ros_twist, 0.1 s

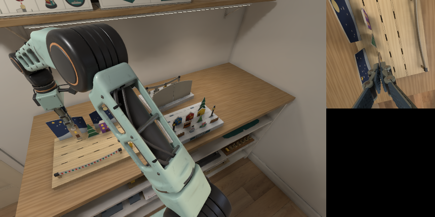R 551 267 161, 1 1 -100, -100 1 -1, 2. Base. Head -27 43. Camera -6 98 636, 66 -33 -68, -45 -89 0

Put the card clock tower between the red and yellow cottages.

twist: {linear: {x: -0.072, y: -0.170, z: 0.012}, angular: {x: 0.00, y: 0.00, z: 0.00}}
gripper: {position: 0.000}
cmd_vel: {linear: {x: 0.000, y: 0.000}, angular: {z: 0.00}}
head: {pan: 0.00, tilt: 0.00}
